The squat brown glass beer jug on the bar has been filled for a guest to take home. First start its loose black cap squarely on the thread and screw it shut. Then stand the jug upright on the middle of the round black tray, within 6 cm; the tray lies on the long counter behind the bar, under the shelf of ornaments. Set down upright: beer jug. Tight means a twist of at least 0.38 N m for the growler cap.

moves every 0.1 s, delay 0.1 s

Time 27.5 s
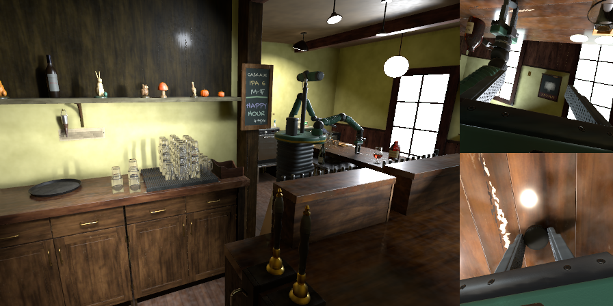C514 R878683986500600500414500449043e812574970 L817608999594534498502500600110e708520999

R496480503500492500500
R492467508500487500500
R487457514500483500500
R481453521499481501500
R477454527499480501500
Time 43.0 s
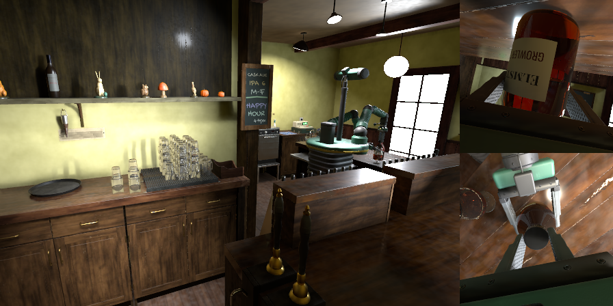C514 R903634921500600500528500596043e837547883 L908661920593534491510500599096e823562924

R499501499501557500500e499502503
R499501499500556500500
R499500499500552500500e502500499
R499500499500546499500
R499500499500537499500e502501500
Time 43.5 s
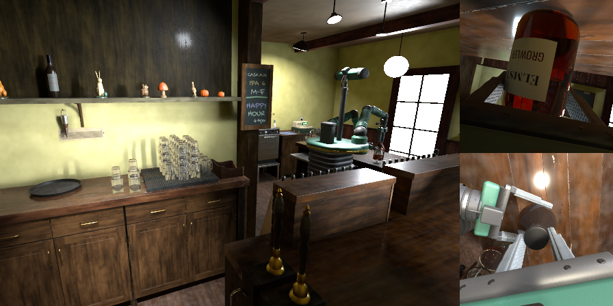C514 R903635921500600500592500540043e836548884 L908661920593534490510500599096e823561924

R499500499500529500500
R499500499500521499500e503501499
R499500499500516499500
R500500500500513500500
hold
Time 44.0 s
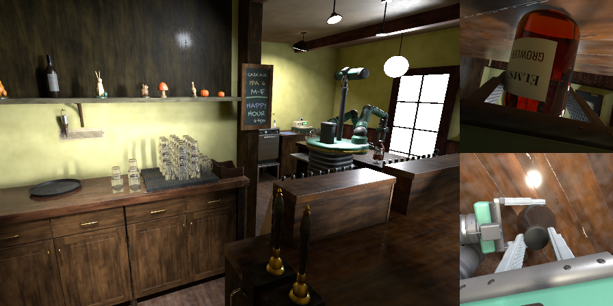C514 R903635920500600500600500506043e837547883 L907661919592535484517500599096e823562927

hold
R500500500501508499524
hold
hold
hold
